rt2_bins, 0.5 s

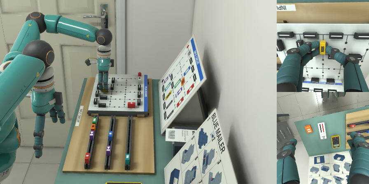R 372 -146 305, 0 0 -100, 0 100 0, 126, tips 0 -75 146, 12 74 147, -12 74 147. L 356 517 68, 0 -5 -100, -10 99 -5, 12, tips 0 14 144, 12 -15 146, -12 -14 146. Base. Camera 730 -906 931, -13 84 -52, 99 16 2

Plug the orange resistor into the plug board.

0 128 128 128 128 128 128 0 128 128 128 128 128 128 128 128 128 129 110 145 130 127 93 167 128 141 129 128 117 128 128 115 128 128 128 128
